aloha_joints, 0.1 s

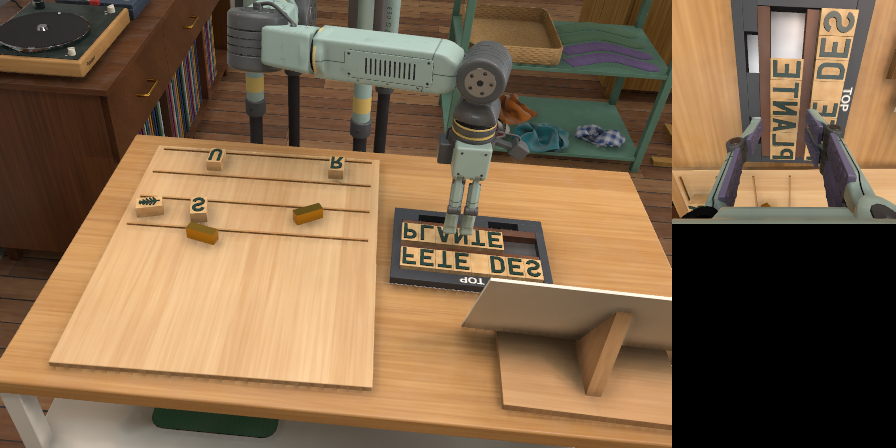R joints -9 106 -89 80 -75 93 -15, 598 449 77, 0 0 -100, 97 25 0, 54. Torso joints 617. Base. Camera 1446 512 728, -73 -23 -64, -33 94 3
[-0.159, 1.844, -1.557, 1.400, -1.307, 1.625, -0.256, 0.45, 0.617, 0.000, 0.000, 0.000]

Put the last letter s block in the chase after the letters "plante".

[0.021, 1.854, -1.517, 1.560, -1.286, 1.630, -0.301, 0.45, 0.617, 0.000, 0.000, 0.000]
